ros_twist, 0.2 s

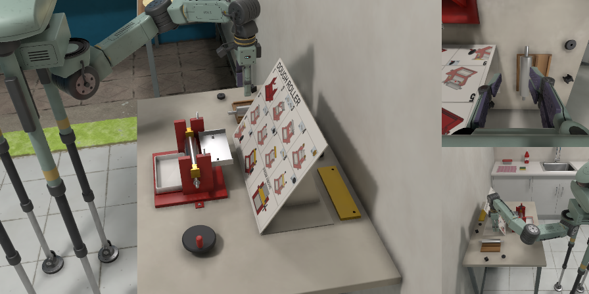R 747 -71 147, -1 0 -100, 0 100 0, 54. Base. Camera 532 -1299 889, 8 78 -62, 99 -14 -5

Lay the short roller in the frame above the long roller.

twist: {linear: {x: 0.142, y: 0.099, z: -0.130}, angular: {x: 0.00, y: 0.00, z: 0.00}}
gripper: {position: 0.054}
cmd_vel: {linear: {x: 0.000, y: 0.000}, angular: {z: 0.00}}
